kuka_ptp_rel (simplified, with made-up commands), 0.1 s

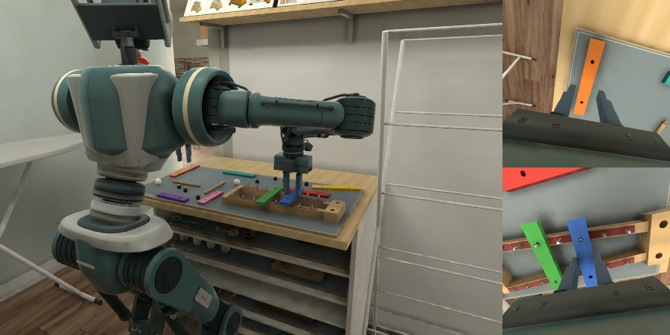R joints 79 74 -96 123 -101 78 51, 351 -305 69, -1 0 -100, 0 -100 0, 27. L joints 58 39 -55 79 -117 97 -149, 538 275 68, 1 0 -100, 0 -100 0, 40. Torso joints 352. Base. Camera -611 -674 460, 84 45 -29, 47 -88 -2

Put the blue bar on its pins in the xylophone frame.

R: PTP_REL {A1 -0.28, A2 -0.09, A3 -0.15, A4 -0.15, A5 -0.29, A6 -0.31, A7 0.02}
R: GRIP(17.9)
